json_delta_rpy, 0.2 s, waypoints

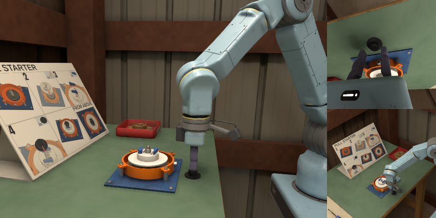R 456 221 38, 0 0 -100, 1 100 0, 36. Base. Camera 445 793 275, 15 -97 -18, -99 -15 3

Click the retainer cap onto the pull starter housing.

{"arm": {"position": {"x": 0.9, "y": -1.3, "z": -2.8}}, "base": {"forward": 0.0, "left": 0.1, "turn_left": 0.0}}
